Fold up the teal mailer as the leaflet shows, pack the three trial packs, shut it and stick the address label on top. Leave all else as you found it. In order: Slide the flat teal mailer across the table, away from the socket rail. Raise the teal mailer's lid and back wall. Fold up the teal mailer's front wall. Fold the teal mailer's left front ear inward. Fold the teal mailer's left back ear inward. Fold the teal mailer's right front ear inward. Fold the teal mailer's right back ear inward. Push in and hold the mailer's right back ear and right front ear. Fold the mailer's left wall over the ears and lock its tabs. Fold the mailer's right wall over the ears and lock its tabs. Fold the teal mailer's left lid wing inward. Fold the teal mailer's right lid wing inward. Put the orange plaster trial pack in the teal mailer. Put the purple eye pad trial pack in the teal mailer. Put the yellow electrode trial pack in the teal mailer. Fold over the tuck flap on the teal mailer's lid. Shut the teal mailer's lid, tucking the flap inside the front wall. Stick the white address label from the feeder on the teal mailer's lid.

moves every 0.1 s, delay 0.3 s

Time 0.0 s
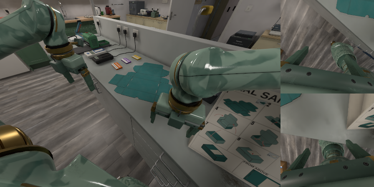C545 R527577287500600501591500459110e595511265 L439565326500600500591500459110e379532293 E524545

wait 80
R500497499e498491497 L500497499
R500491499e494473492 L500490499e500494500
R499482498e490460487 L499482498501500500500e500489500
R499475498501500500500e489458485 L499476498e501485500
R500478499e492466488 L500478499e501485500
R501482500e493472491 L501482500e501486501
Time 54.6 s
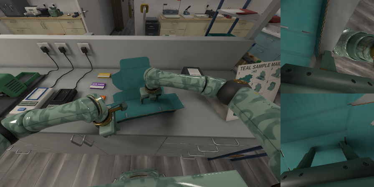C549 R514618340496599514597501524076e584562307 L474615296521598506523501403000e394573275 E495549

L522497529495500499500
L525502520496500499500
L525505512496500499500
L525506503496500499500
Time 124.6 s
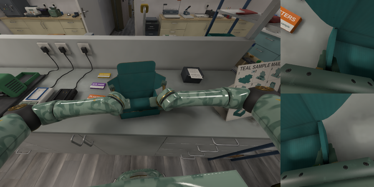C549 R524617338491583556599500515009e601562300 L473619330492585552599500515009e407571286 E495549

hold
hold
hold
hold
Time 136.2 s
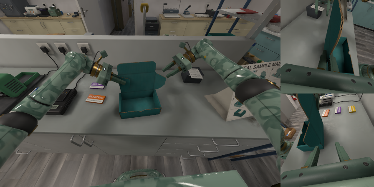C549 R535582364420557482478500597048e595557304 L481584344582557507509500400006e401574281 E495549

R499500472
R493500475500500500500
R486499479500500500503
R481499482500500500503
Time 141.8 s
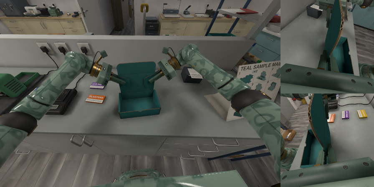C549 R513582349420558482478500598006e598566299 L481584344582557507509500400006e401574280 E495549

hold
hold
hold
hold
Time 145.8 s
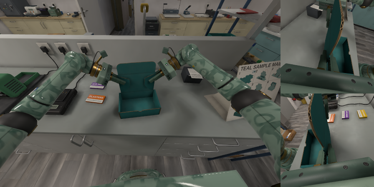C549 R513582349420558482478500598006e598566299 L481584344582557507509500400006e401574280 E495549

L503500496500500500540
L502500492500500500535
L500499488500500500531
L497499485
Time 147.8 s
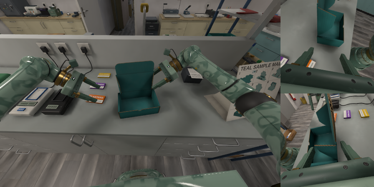C549 R514582344420558483479500598078e601567297 L447589326567574508514498401081e378565260 E495549

R537499494501499498500 L478511482497497515500
R534500488503497488500 L478512482496497514500
R533501482506496478474 L478512482497497514503
R529500476507495473500 L478511482497497515500
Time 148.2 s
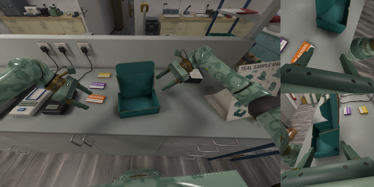C549 R528582343420558483479500598078e610566291 L438594319549587508519498402081e374560254 E495549

R524499471508495472465 L478510482497497515500
R519498469508495472500 L477510483497497515500
R515497468508495471474 L478510483497497515500
R513497473507495471500 L481508485497497514500
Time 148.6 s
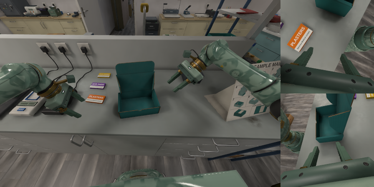C549 R541583336439577485474498597052e618558287 L428599312529596505524498403084e371556250 E495549

R511497479507496473500 L484506488497497513500
R506498488505497483500 L491503494498498509500
R502499496 L497501498
hold
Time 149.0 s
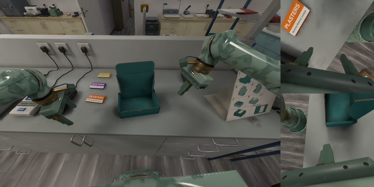C549 R549582323476597493467499594000e620548288 L419603305508600502529500404084e369554248 E495549

hold
hold
hold
L501499499
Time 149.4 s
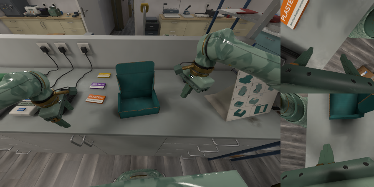C549 R550582320490599497465500594000e619544290 L417604303500600500530500405084e369553248 E495549

R500499499 L501499498
hold
hold
R500500499
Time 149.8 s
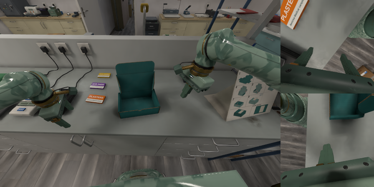C549 R550582320491600497465500594000e619544290 L417604303500600500530500405084e369553248 E495549

hold
B500500499
B501504492
B502512479
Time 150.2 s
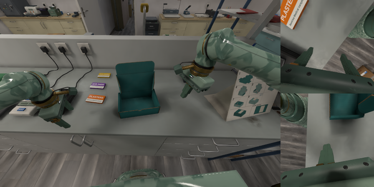C549 R550582320491600497465500594000e619544290 L417604302500600500530500405084e369553248 E495549

B504522463
B507530449
B508535439
B509539432
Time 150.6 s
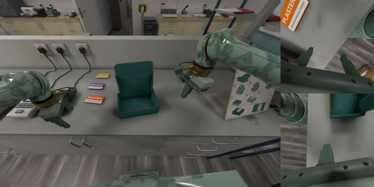C549 R550582320490599497465500594000e618544288 L417603302500600500530500405084e368553251 E495549

B510540429
B509539431
B508536438
B507531448
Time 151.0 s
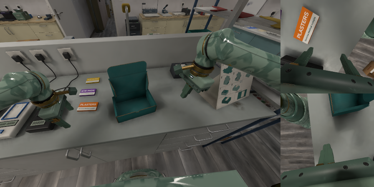C549 R550582320490599497465500594000e619544290 L417604303500600500530500405084e369553248 E495549

B505523461
B503514476
hold
hold
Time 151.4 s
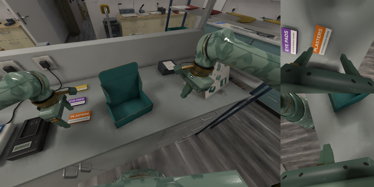C549 R550582320491600497465500594000e619544290 L417604303500600500530500405084e370553248 E495549

hold
hold
hold
hold
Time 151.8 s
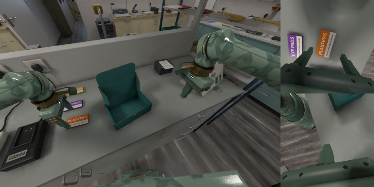C549 R550582320491599497465500594000e619544290 L417604303500600500530500405084e369553248 E495549

hold
hold
hold
hold
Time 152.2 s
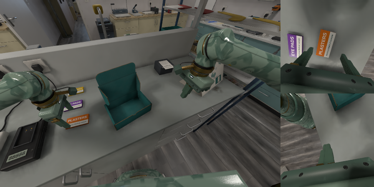C549 R550582320491600497465500594000e619544290 L417604302500600500530500405084e369553248 E495549

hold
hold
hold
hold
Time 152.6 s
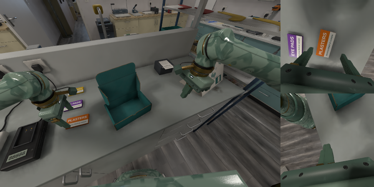C549 R550582320491600497465500594000e619544290 L417604302500600500530500405084e369553248 E495549

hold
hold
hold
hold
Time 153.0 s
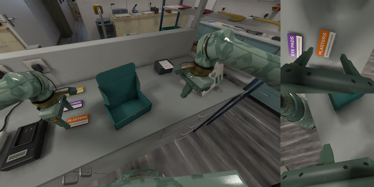C549 R550582320491600497465500594000e619544290 L417604302500600500530500405084e369553248 E495549

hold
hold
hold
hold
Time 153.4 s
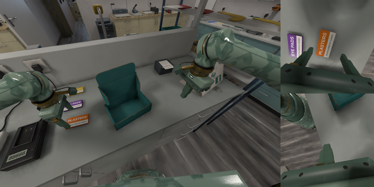C549 R550582320491600497465500594000e619544290 L417604302500600500530500405084e369553248 E495549

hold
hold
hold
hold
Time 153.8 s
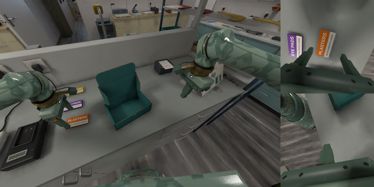C549 R550582320491600497465500594000e619544290 L417604302500600500530500405084e369553248 E495549

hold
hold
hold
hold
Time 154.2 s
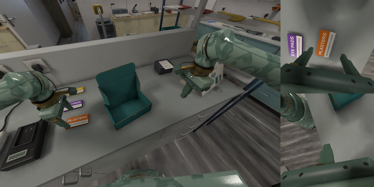C549 R550582320491600497465500594000e619544290 L417604302500600500530500405084e369553248 E495549

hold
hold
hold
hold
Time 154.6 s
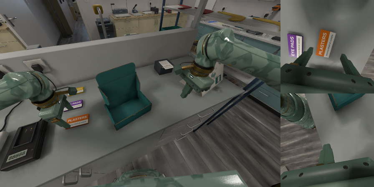C549 R550582320491600497465500594000e619544290 L417604302500600500530500405084e369553248 E495549

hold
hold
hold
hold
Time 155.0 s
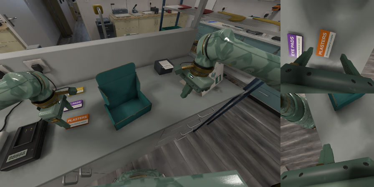C549 R550582320491600497465500594000e619544290 L417604303500600500530500405084e369553248 E495549

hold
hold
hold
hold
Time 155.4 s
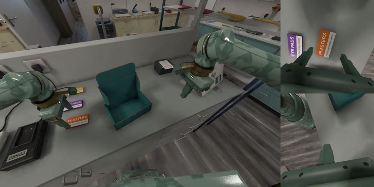C549 R550582320491600497465500594000e619544290 L417604302500600500530500405084e369553248 E495549

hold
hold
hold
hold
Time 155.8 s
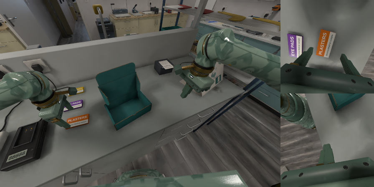C549 R550582320491600497465500594000e619544290 L417604302500600500530500405084e369553248 E495549

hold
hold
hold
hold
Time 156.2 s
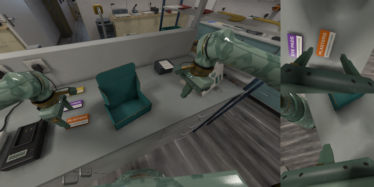C549 R550582320491600497465500594000e619544290 L417604303500600500530500405084e369553248 E495549

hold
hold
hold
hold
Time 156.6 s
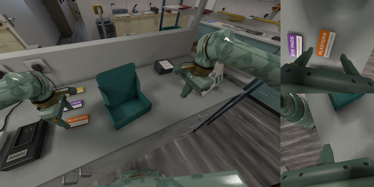C549 R550582320491600497465500594000e619544290 L417604303500600500530500405084e369553248 E495549

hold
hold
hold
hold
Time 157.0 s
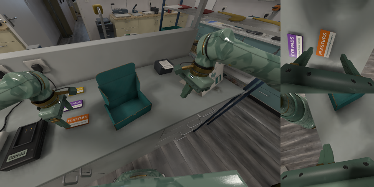C549 R550582320491600497465500594000e619544290 L417604303500600500530500405084e369553248 E495549

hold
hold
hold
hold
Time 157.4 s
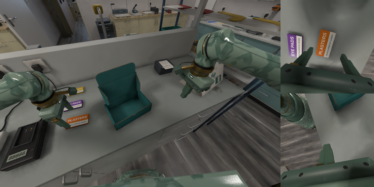C549 R550582320491600497465500594000e619544290 L417604302500600500530500405084e369553248 E495549

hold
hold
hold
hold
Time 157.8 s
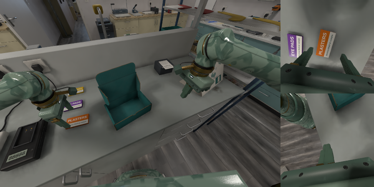C549 R550582320491600497465500594000e619544290 L417604302500600500530500405084e369553248 E495549

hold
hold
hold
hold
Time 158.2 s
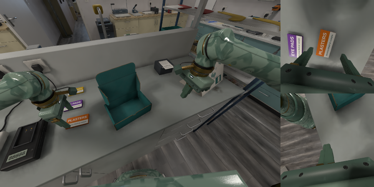C549 R550582320491600497465500594000e619544290 L417604302500600500530500405084e369553248 E495549

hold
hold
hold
L500512503500500500496
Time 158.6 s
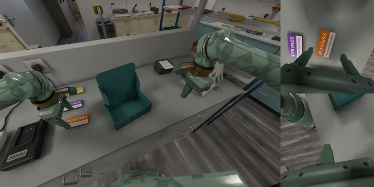C549 R550582320491600497465500594000e619544290 L417604302500600500530500405084e369553248 E495549

L500525506500501500500
L500531505500501500496
L499530504500501500500
L500524502
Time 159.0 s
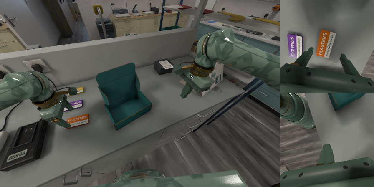C549 R550582320491600497465500594000e619544290 L417605303500600500530500405080e370554248 E495549

L500516501
L500508500
hold
hold
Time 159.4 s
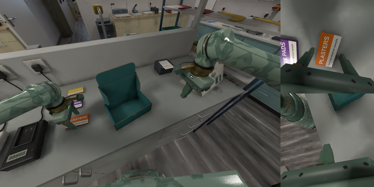C549 R550582320491600497465500594000e619544290 L417619305500600500529500404076e372561249 E495549

L500499499500500500496
hold
L500499500500500500496
hold
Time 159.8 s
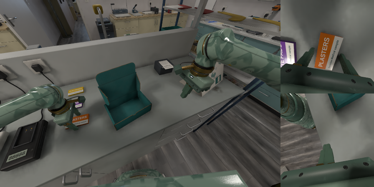C549 R550582320491600497465500594000e619544290 L417620305500600500529500404076e372561249 E495549

L500500500500500500496
hold
L500500499500500500496
hold
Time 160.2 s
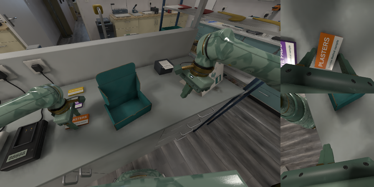C549 R550582320491600497465500594000e619544290 L417620305500600500529500404068e372561249 E495549

L500499500500500500496
hold
L500500500500500500496
hold
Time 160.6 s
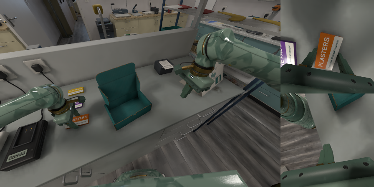C549 R550582320491600497465500594000e619544290 L417620305500600500529500404057e372561249 E495549

hold
hold
L500499499500500500506
hold
